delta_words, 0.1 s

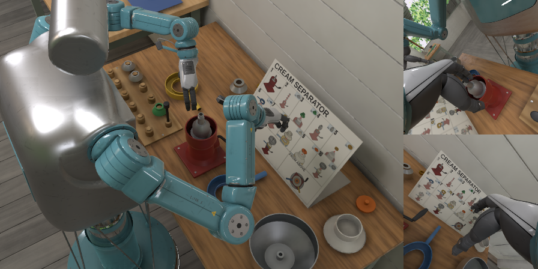R 170 1043 792, 0 100 0, 86 0 51, 96, tips 15 -12 123, 21 106 124, 4 106 125. L -55 1096 984, 1 100 -1, -18 1 98, 64, tips 15 -7 124, 21 -86 126, 4 -87 125. Base. Camera 1333, -1 80 61, 100 1 0

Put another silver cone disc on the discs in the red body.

R right 0 tipaway 0 L left 30 down 21 away 42 ccw 9 open 1t500500500i500500500m500500500
